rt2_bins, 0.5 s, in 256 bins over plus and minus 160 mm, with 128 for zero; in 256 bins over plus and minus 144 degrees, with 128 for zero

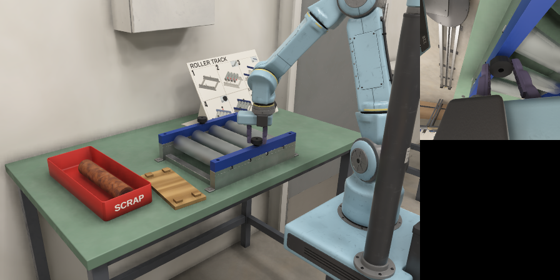R 392 82 110, 0 -2 -100, 78 62 -1, 35. Base. Camera -399 951 589, 71 -59 -38, -64 -77 -1

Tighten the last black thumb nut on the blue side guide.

0 127 140 129 129 128 80 255 128 128 128
